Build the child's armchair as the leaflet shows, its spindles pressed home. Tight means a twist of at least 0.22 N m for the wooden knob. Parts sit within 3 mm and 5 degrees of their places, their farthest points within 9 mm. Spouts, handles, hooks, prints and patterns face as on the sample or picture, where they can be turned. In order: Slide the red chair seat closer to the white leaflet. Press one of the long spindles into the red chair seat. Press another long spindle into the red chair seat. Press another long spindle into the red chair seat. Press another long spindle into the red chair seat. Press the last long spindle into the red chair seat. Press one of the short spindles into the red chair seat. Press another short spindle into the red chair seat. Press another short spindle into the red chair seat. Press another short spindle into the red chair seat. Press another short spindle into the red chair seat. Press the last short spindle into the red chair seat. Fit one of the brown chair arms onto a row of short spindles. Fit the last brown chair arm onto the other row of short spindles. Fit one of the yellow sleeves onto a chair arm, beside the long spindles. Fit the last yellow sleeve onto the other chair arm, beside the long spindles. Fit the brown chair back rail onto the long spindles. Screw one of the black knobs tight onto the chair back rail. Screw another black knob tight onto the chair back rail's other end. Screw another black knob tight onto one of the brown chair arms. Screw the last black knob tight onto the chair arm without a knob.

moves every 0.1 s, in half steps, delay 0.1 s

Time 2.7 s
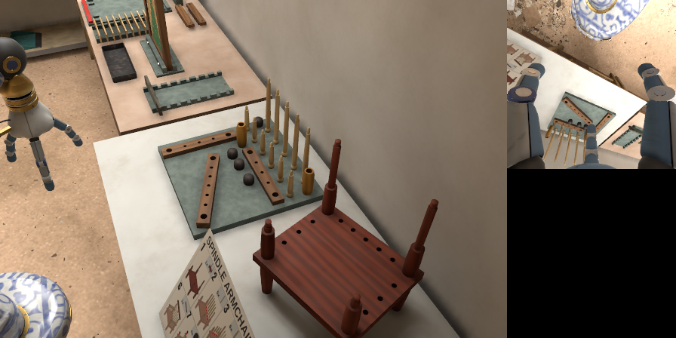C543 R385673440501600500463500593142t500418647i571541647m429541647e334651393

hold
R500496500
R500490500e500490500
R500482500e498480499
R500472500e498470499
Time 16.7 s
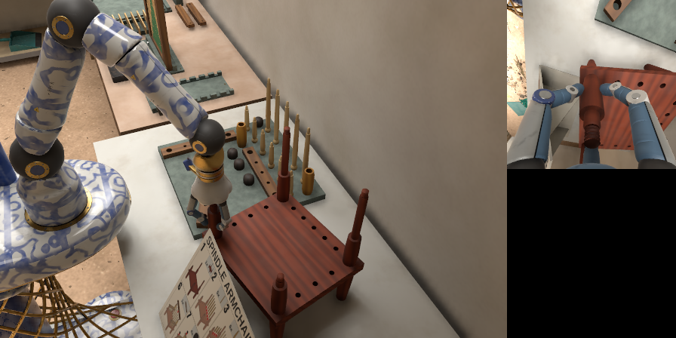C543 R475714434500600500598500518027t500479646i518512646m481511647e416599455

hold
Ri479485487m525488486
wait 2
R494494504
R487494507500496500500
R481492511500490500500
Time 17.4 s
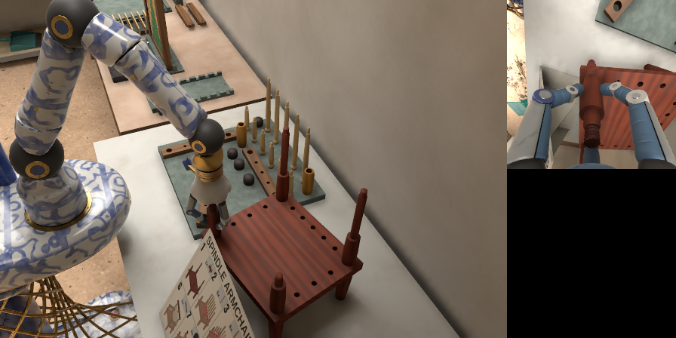C543 R474714435500600500598500519027t500479646i518512646m482511647e415599455

R477492514500488500500
R475494514500488500500
R477494514500490500500
R483496511500492500500
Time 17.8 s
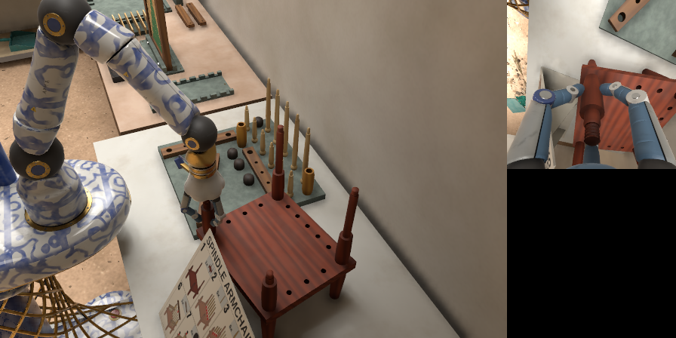C543 R470714438500600500596500527026t500480646i518512646m481511647e411597455

R487498507
R492500503
R496502502t500515493i480484487m526489485
hold
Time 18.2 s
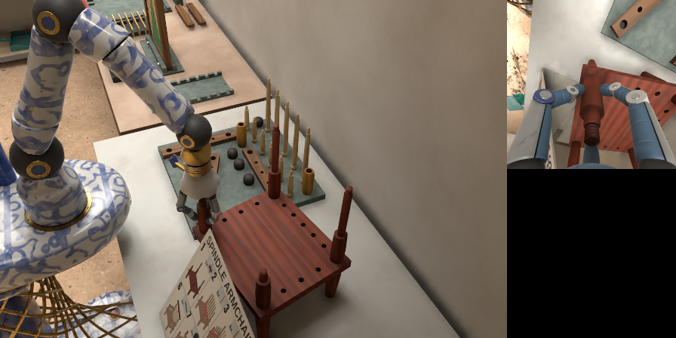C543 R468714439501600500596499529026t500480646i518512646m481510647e410597455

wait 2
R496500502t500508497i490491495m514494494
Rt500499500i499500500m501500500
R496498500i501500500m499500500
R498496500t500498500i501500500m499500500
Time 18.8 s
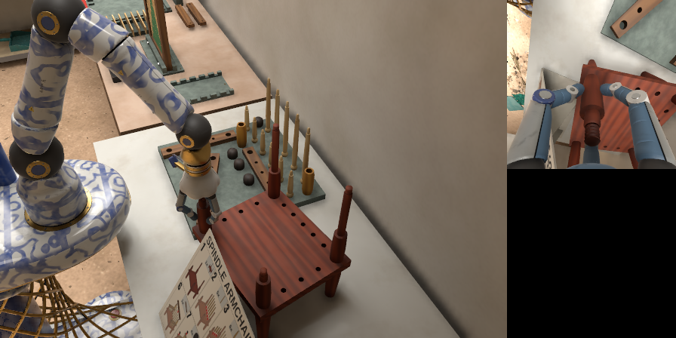C543 R468714439501600500596500529029t500478646i519513647m479512648e410596455

R498492500i502500499m499500499
R498482500t500497500i502501499m499501499
R500468500t500491500i508504500m493505499
R500454500t500502501i499498501m503499500
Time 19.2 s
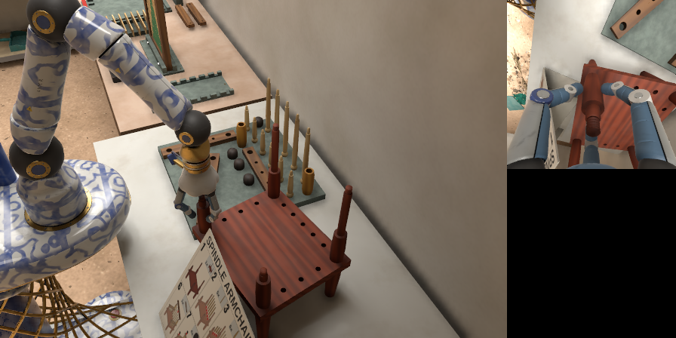C543 R468710439500600500596500529037t500474646i522514646m477513647e407595454

R500444500t500504500i496496499m506497499
R500438500t500511497i487492495m514492495
R502436502t500502500i498498500m502499500
R504438504t500503499i496498499m504498499
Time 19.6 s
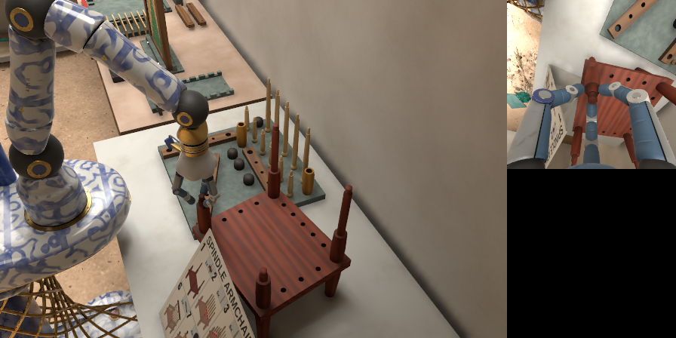C543 R468697439501600500596499529020t500481645i516509644m485509644e399592451

R515446517502500500500t500509496i490494495m510494495
R527454536504502500500t500498501i502501501m497501501
R544466559504508498500m494503503
R556476578508512497500
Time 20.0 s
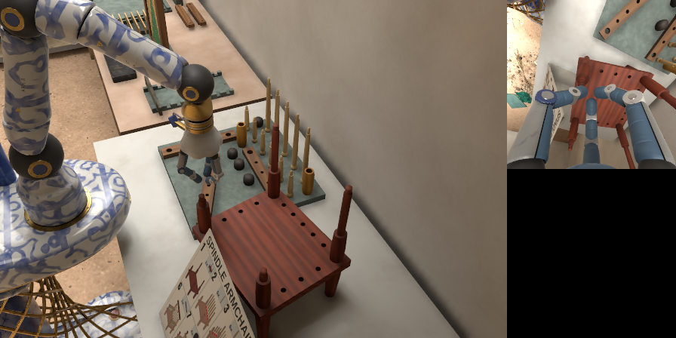C543 R475685449502600503597498525023t500479646i516510645m483509646e398592452

R557486592512518495500t500498501
R555492600517526491500
R551498604521530490500
R549502604525534488500
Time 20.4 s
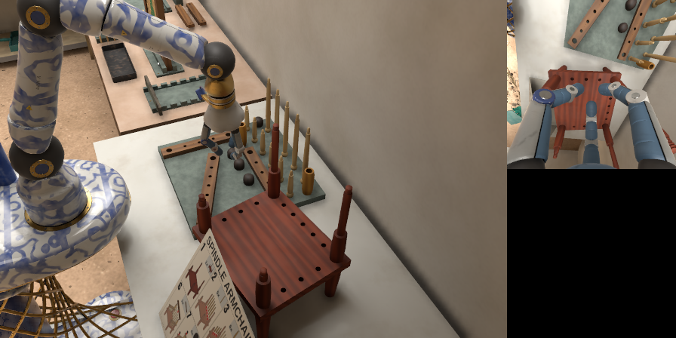C543 R486684469508599513599491508026t500479647i518510646m482510647e405595458

R555504600523532488500
R561506593519526489500e533522539
R576512582515518493500
R589516573508510497500
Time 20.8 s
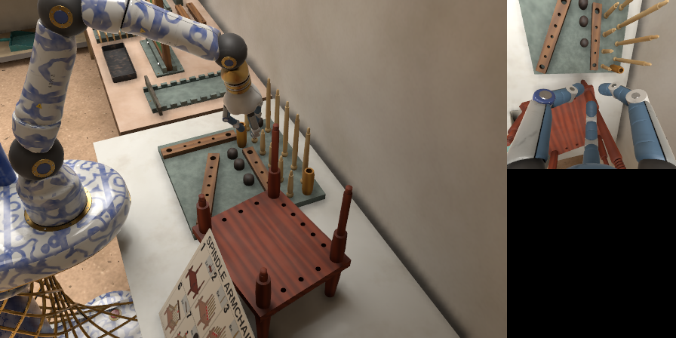C543 R500685490517596523598485487026t500479647i518511646m482510647e413600466

R598518563
R600518559
R600520557502500496500
R598522557
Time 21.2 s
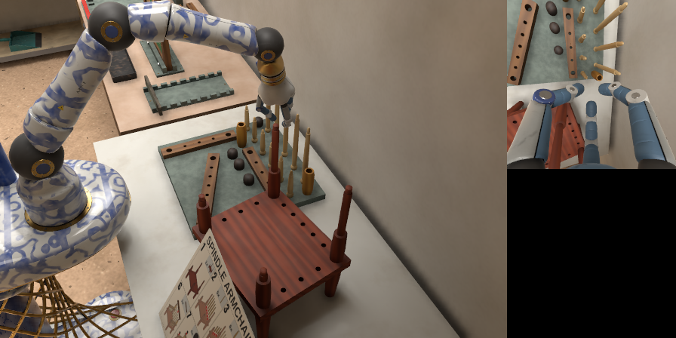C543 R522689504517595524598486486026t500479647i518511646m482510647e432616475

R583528546
R564534535
R539530521
R520526507
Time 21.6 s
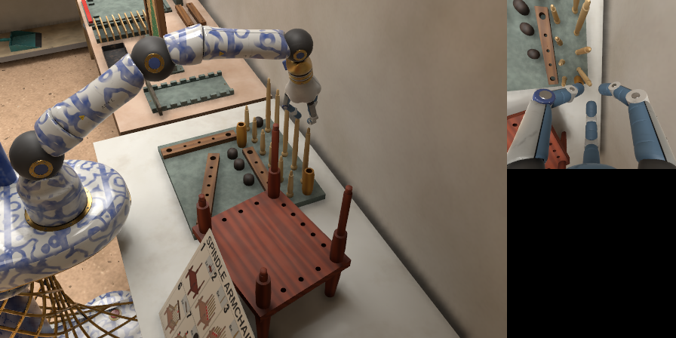C543 R536695512518595524598485486026t500479647i518511646m482510647e446635478

R506516500
R502508498
hold
R500502500
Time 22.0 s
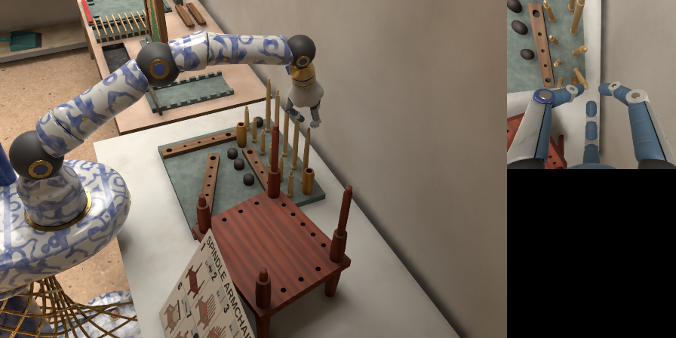C543 R537697512519595525598484486026t500479647i518511646m482510647e446636478

hold
hold
hold
R500510498
R500520498
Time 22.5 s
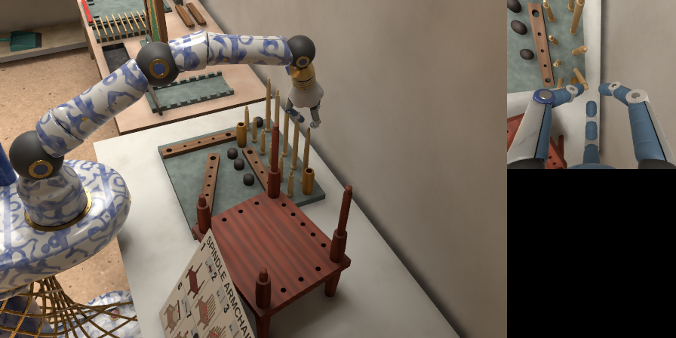C543 R537698512519595525598484485026t500479647i518511646m482510647e446636478

R498528500
R498534500
R500536500
R500534500t500503500i499499501m503499500
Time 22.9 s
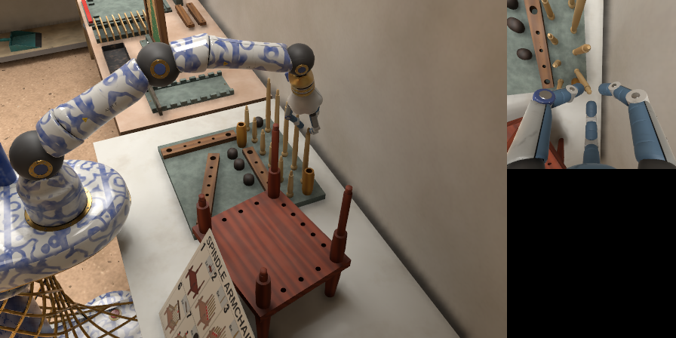C543 R537705512519595525598484485026t500479647i518511646m482510647e446637478

R500530500t500505500i497498501m505498500
R498526498t500505500i496498500m505497500
R500516498t500505500i495497500m505497500
R500506500t500505500i495497500m505497500
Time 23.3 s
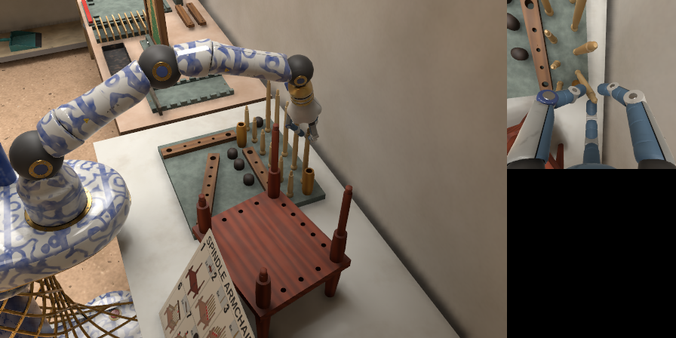C543 R537711512519595525598484486016t500484647i515508647m487508647e447638479

Rt500505500i495497500m505497500
Rt500505500i495497500m505497500
Rt500505497i492496495m507496495
Rt500510494i485492490m514492490
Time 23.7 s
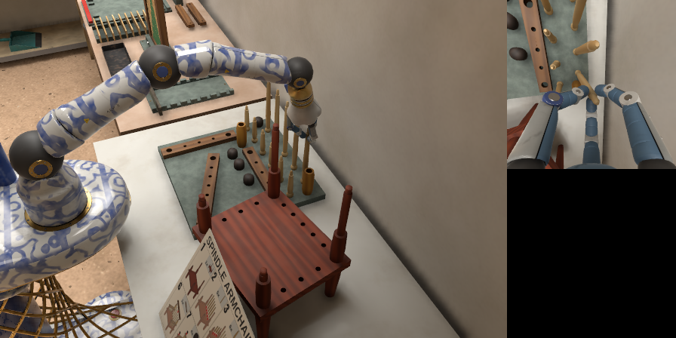C543 R537711512519595525598484486010t500487648i512507648m489507648e447638479

Rt500515491i480489486m519489486
Rt500514492i481489488
R500498500i482489488
R500492500m518490488
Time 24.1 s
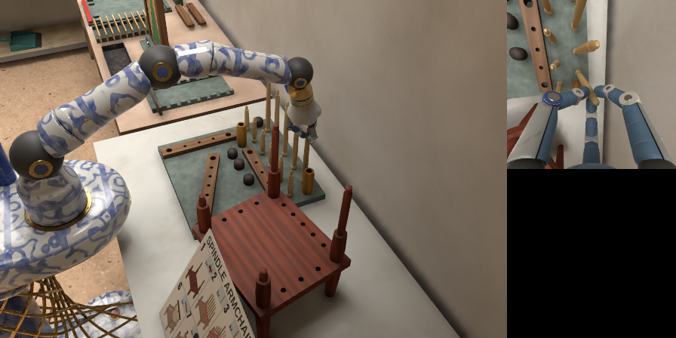C543 R537711512519595525598484486008t500488646i511507646m490506646e447638479

R500482500
R498464498500502500500
R494446498500506500500
R484426497500516502500
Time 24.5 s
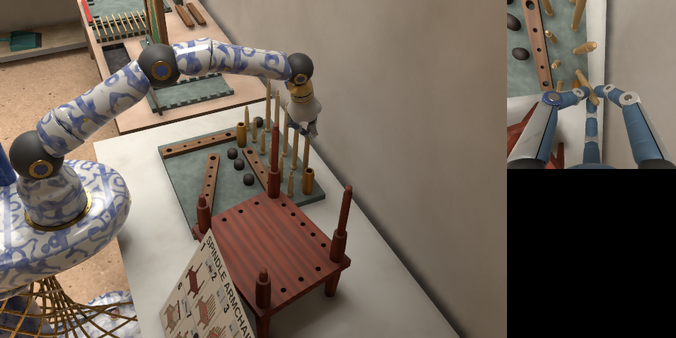C543 R536706512519595524598484484008t500488646i511506646m490506646e445635479

R474410494500526502500
R467400488498534502500e453442513
R466402475498538504500e451448510
R475422452498538504500e462456495
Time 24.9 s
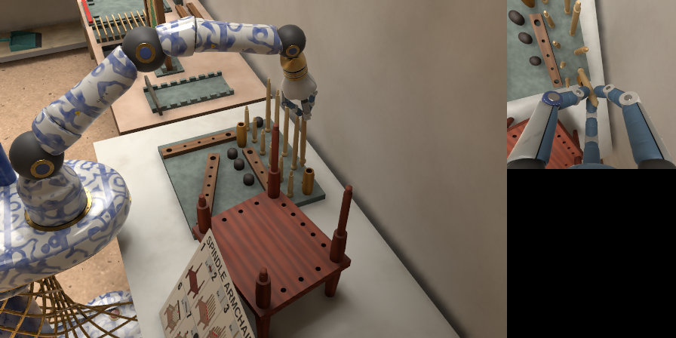C543 R530686509523595520592485464008t500488646i511506646m490506646e436623480

R489444427498536504500
R501462402498532504500
R510476388498530502500
R515484381500528502500
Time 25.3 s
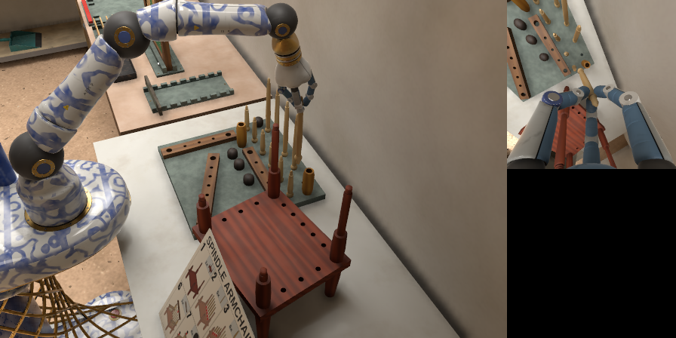C543 R529674491525596512580487441008t500488646i511506646m490506646e432616474

R515484381500528502500
R513484379498530502500
R513484381498530502500
R519486381498530504500
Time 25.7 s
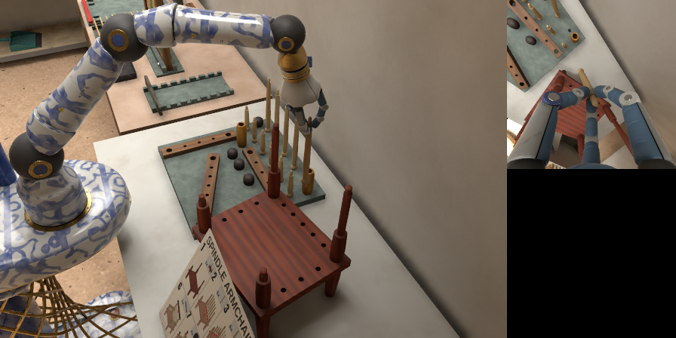C543 R531671464526596507565488425008t500488646i511506646m490506646e435615465

R525486383498532504500
R530488388498532502500
R530490394498532502500
R527502412498528502500
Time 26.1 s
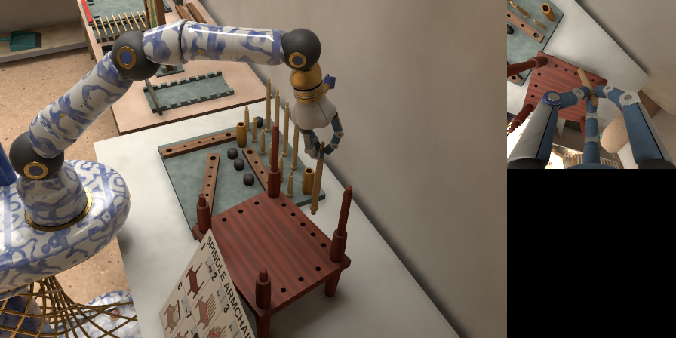C543 R537668438524597499545488411008t500488646i511506646m490506646e445624453

R521516437500520500500
R510520467500512500500
R503518486
R502514498
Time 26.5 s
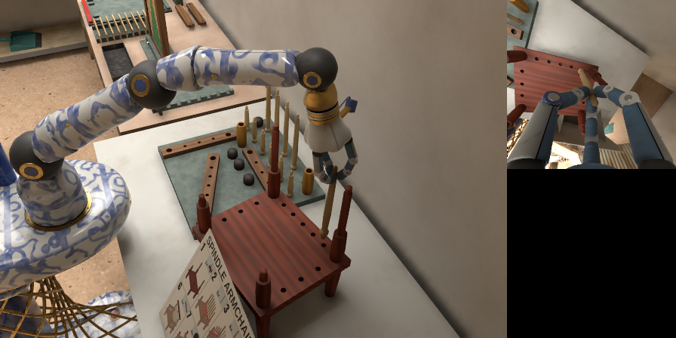C543 R540671426523597496532489406008t500488646i511506646m490506646e449629447

R502508500
hold
R500500500
hold
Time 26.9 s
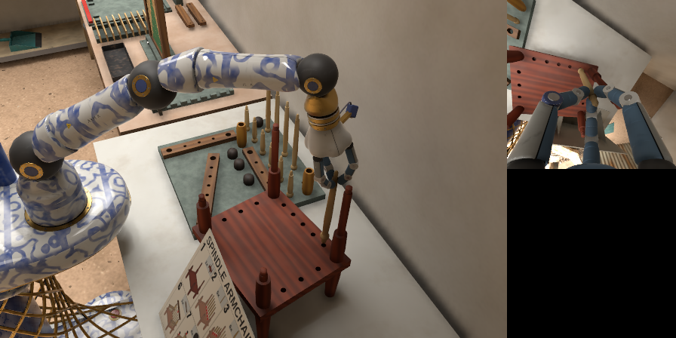C543 R541673426523597496532488406008t500488646i511506646m490506646e449629448

hold
R496502498500500498500
R494506498500500496500
R494508498502500496500
R496510498
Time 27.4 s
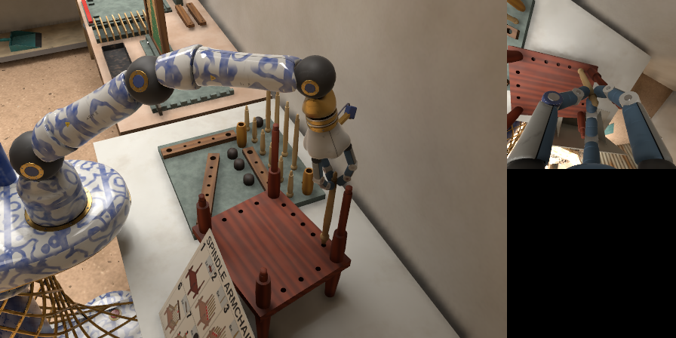C543 R540674426525597496532488406008t500488646i511506646m490506646e447626450

R498512498500500498500
R500510500
R500510500
R500510500
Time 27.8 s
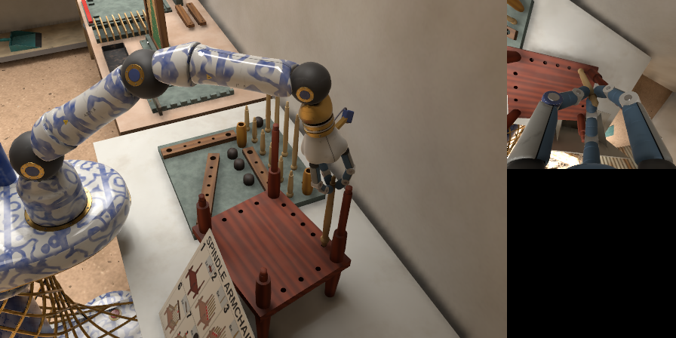C543 R540676426526597497532488406008t500488646i511506646m490506646e446625451

R500506500
hold
hold
R498510500t500522486i473483478m527484478
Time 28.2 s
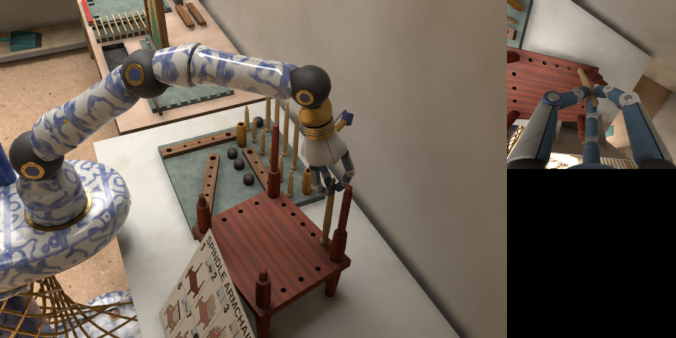C543 R540677426526597497532488406008t500488646i511506646m490506646e446625451

R498520500t500532475i462477461m538478461e501504512
R500518500i462477460m538478460e503504510
R502516502
R500520500i461477460m537477461
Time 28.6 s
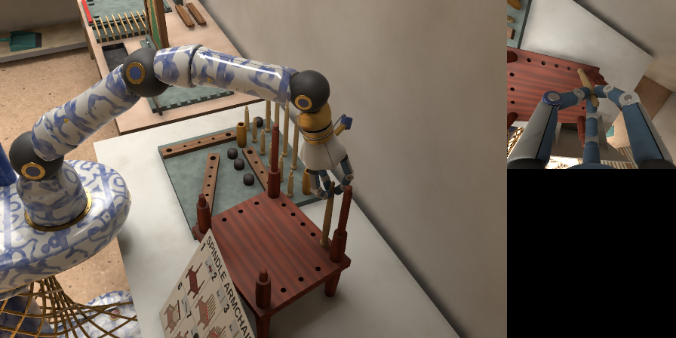C543 R540680426526596497532488406006t500490645i511506646m491506645e446625453

R500522498t500530477m537477462
R502522498
hold
hold
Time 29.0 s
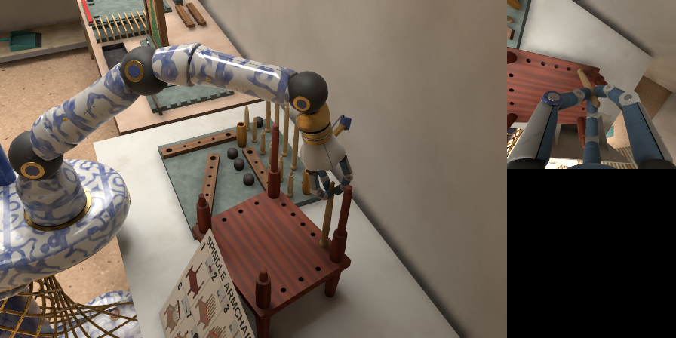C543 R539680426527596497532488406005t500491644i511506646m492506645e446625453

R502514498
R502508498
R502502498
R500496498
R500496498
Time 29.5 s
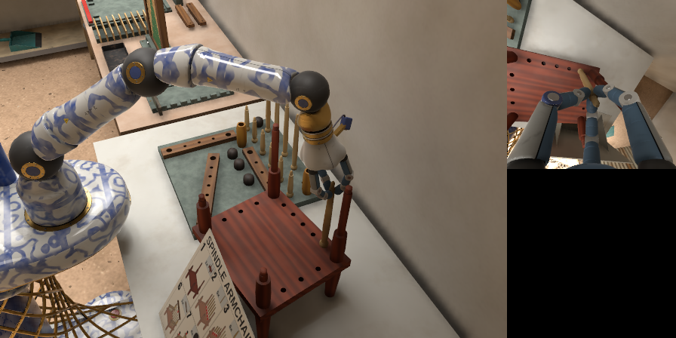C543 R540680426526597497532488406006t500490644i511505646m491506645e446625453

Rt500531477i461479460m538478461
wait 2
Rt500517490i477487484m522487484
Rt500500499i499500500m500499500
R500492500t500499500i501500500m499500500
R500482500t500499499i501501499
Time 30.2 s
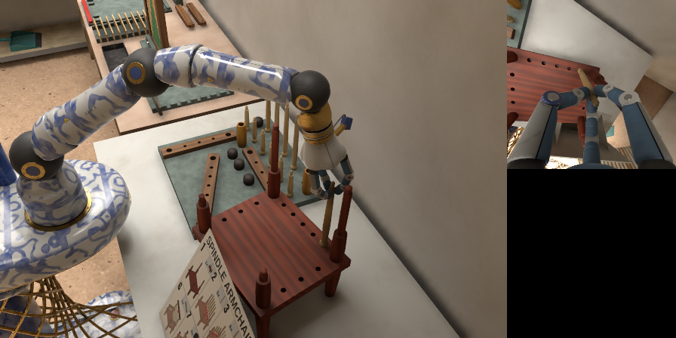C543 R540680426526597497532488406009t500488645i513506647m490506646e446625452

R500468502t500499499i501501499m500501499
R497456508t500502499i499500499m501500499
R496456530500498500500t500496500i505503500m495503500
R492462554500494500500t500494501i505504500m493504501
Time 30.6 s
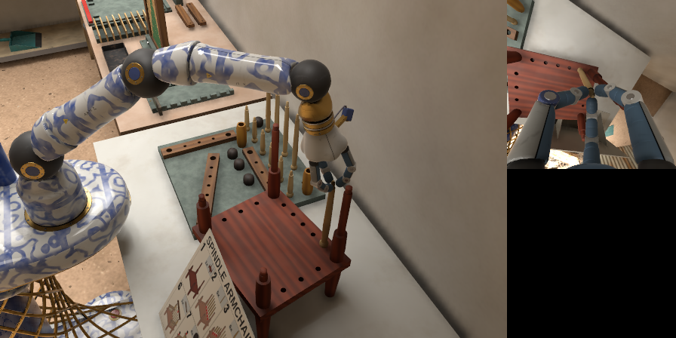C543 R539672427526597497532488406010t500487644i513507646m490507645e446624452

R486470581500492500500t500493502i504503501
R482478603500490500500i502502501m496502501
R482488613500486500500t500497501m497501501
R484498615500482502500
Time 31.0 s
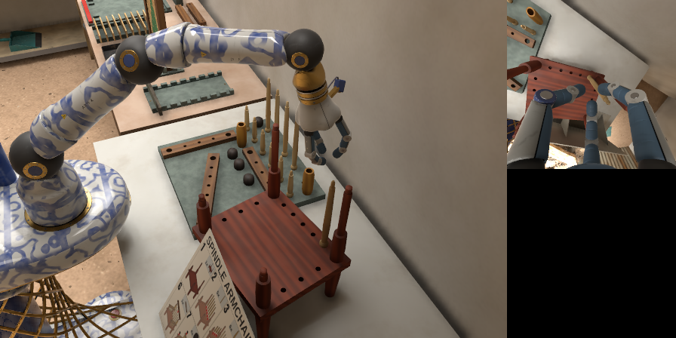C543 R536666447527596498539488409024t500480646i518510647m483510646e440619462

R486512613500472502500
R488524611500462500500
R488532611500458500500
R490536612500458500500e495512540
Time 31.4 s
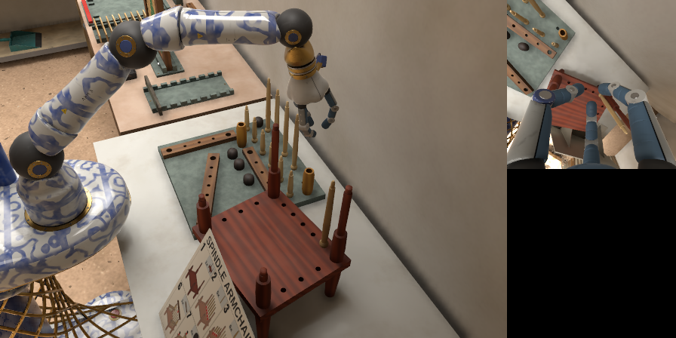C543 R533670472526597504559487421026t500479646i518510647m482511647e436619471

R492540610500466500500
R492542610500476500500
R492542610500486500500
R492544610
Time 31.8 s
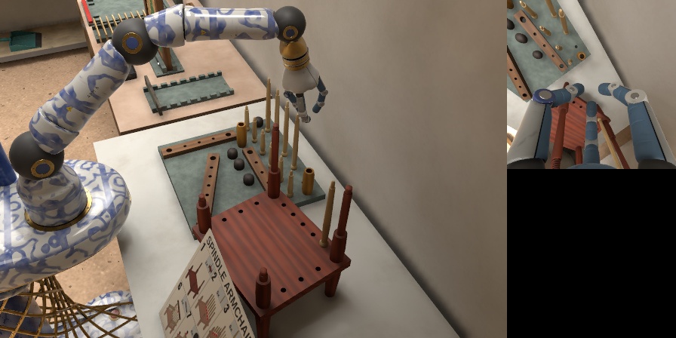C543 R532679497524597509576487436026t500479646i518510647m482511647e437624480

R492544608502498500500
R493544602502496500500
R494548586
R495548566
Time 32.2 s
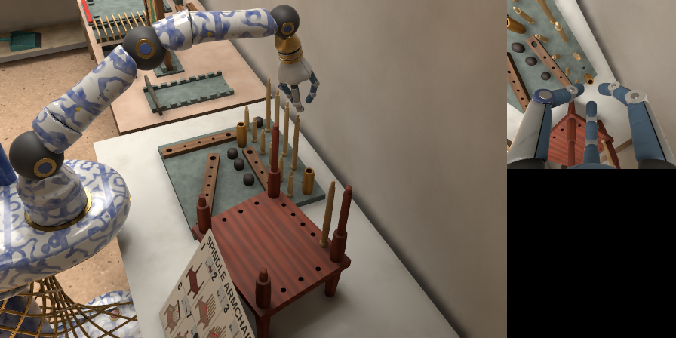C543 R530689521523597510578487439026t500479646i518510647m482511647e439635489

R497538540
R501528516
R500518504
R500508500
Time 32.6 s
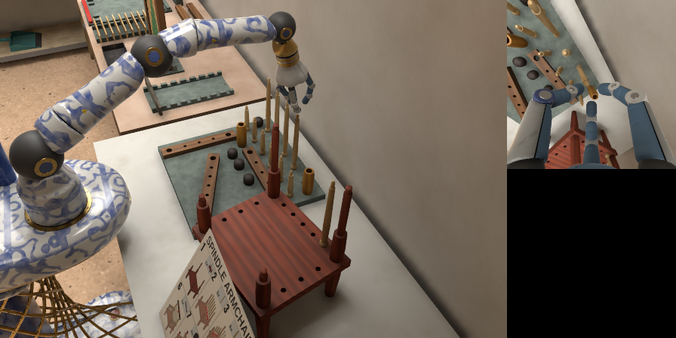C543 R530697528524597510578487438026t500479646i518510647m482511647e440639492

R500502500
hold
hold
hold
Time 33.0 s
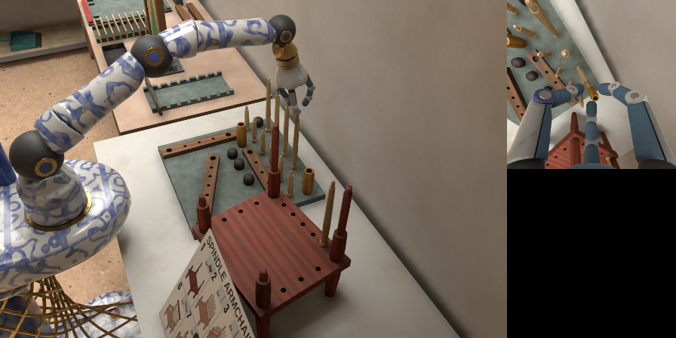C543 R530698528524597510578487438026t500479646i518510647m482511647e440639492

R500508500
R500518500
R500528500
R500534498
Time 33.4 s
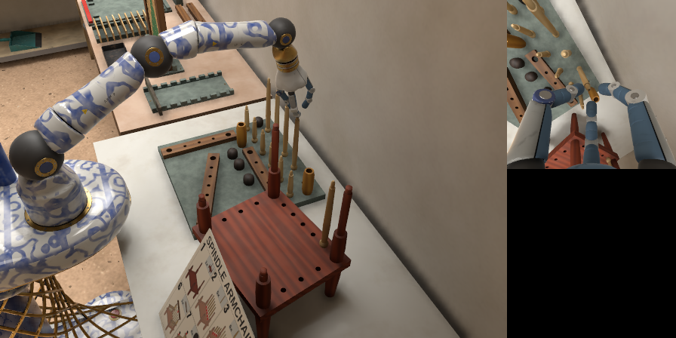C543 R530701528524597510578487438026t500479646i518510647m482511647e439639492

R500536500
R500534500t500502500i497499500m502498500
R500530500t500505500i496498500m504497500
R498524498i495497500m505497500
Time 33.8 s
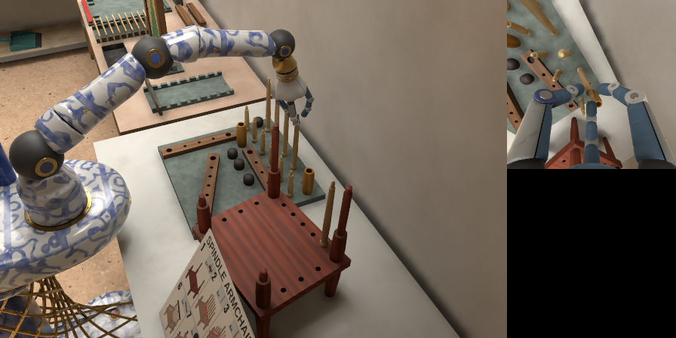C543 R530709528523597510578487439022t500481646i516509647m483509647e440641493

R500514498t500505500i495497500m505498500
R500504500t500505500i495497500m505498500
Rt500505500i495497500m505497500
Rt500505500i495497500m505497500
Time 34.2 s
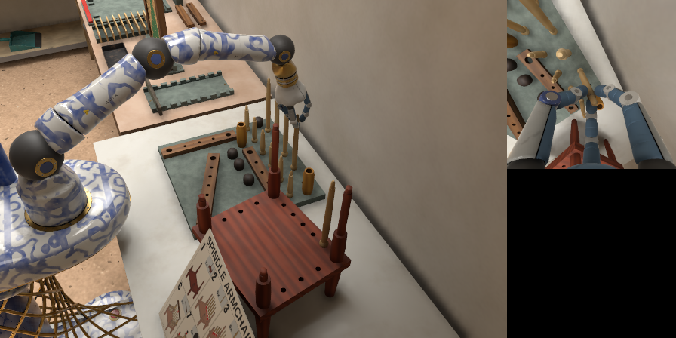C543 R530711528524597510578487439011t500486647i511507647m488507647e439641494

Rt500503498i495497497m505497497
Rt500508495i488493492m512493492
Rt500514492i481489487m518489487
Rt500515492i481490487m518489487
Rt500514492i482490488
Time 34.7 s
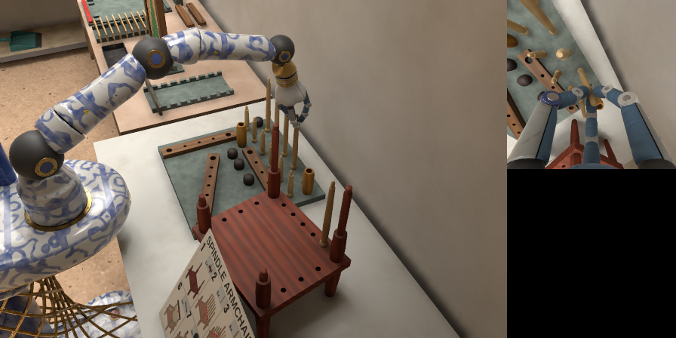C543 R530711528524597510578487439007t500487646i509505646m490506646e439641494

R500492500
R500484498t500512494i485492490m515491490
R500468494t500509496i488493493m512492493
R499454490i488493492
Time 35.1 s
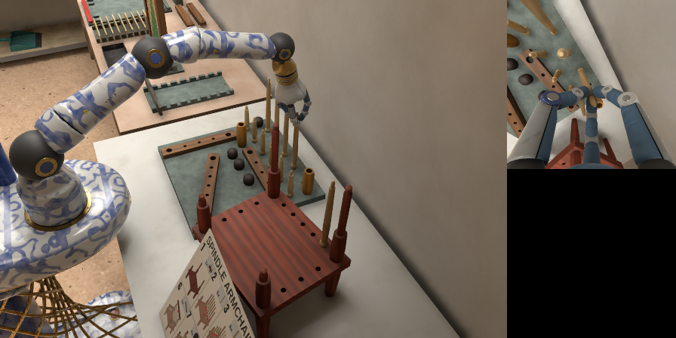C543 R530707528524597510578487439008t500487646i509505646m489506646e439640493

R498442474500504500500
R497432454500510500500t500510495
R497424434500514502500e483456481
R496420421498514502500e484454475
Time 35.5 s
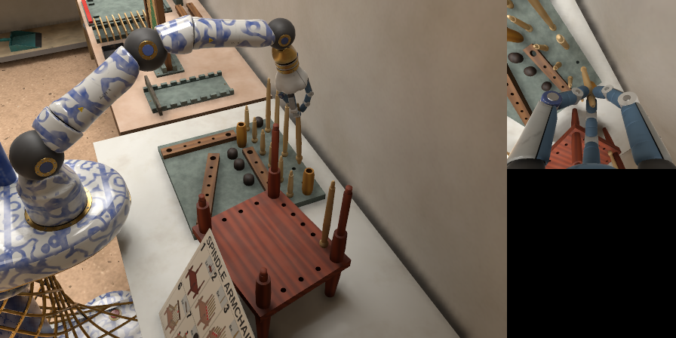C543 R529693518524597509574488433008t500487646i509505646m489506646e436631489

R494422415498516502500t500511494i487492492m514491491e486454467
R494424411500518504500t500513493i485491490m516490489e491460465
R501434408500520504500t500514492i483490489m518489488e497472466
R505448402498524504500
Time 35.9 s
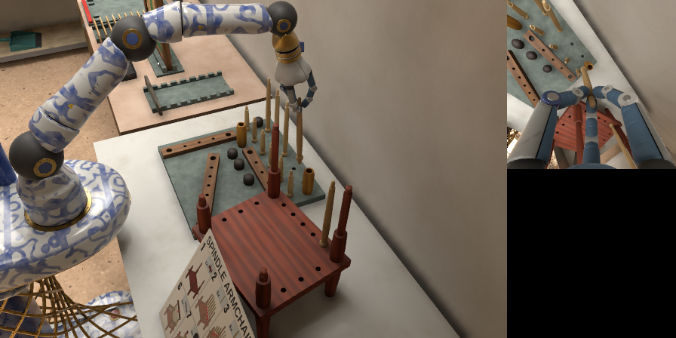C543 R528676498523597506564489424007t500488646i509505646m490506646e434622482

R510462394498530504500
R512474391500532504500t500512494i485492491m515489490
R514482387500528504500t500509495i489494493m512491492
R514486385498524504500
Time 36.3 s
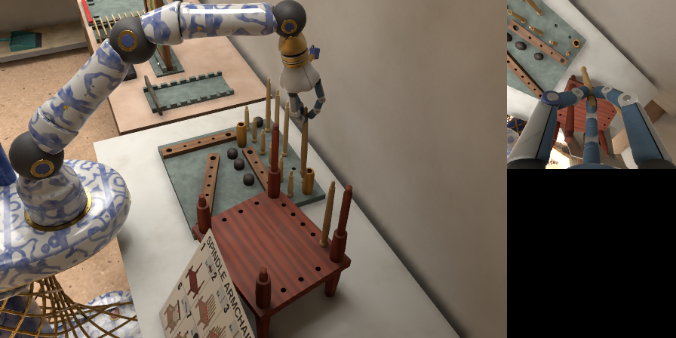C543 R531670474521598500546491412008t500487646i509505646m489506646e437620473

R514488385498518502500t500510495
R514490385500512500500m512492493
R512492389500510500500
R512498397500508502500
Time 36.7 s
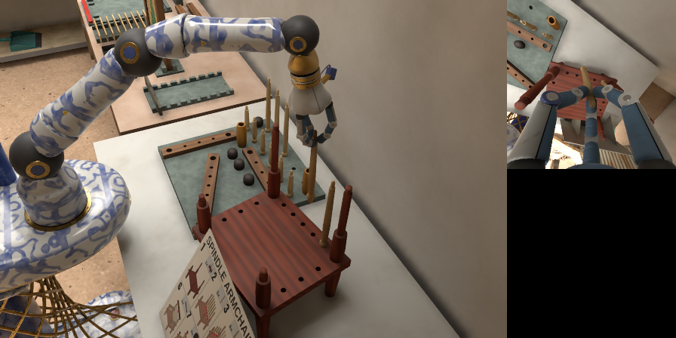C543 R533668448520598498536491407008t500487646i509505646m489506646e442621461

R510508419498506502500
R508516444498504500500
R504520472
R501518490
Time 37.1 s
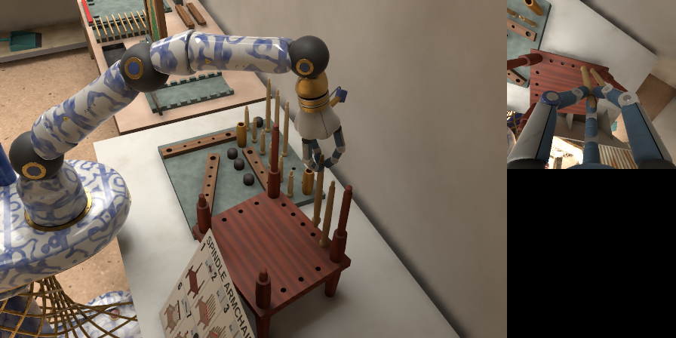C543 R535671435519598497533491406008t500487646i509505646m489506646e445624454

R500512498
R498506500
R500502500
hold
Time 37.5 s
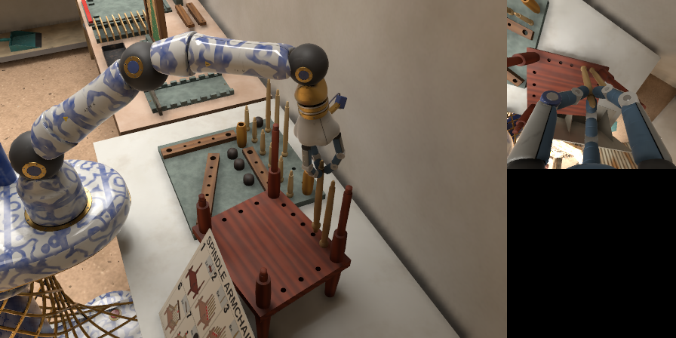C543 R535673434519598497533490406008t500487646i509505646m489506646e445623455

hold
hold
R498504500502500502500
R498510498502500504500
R500512498
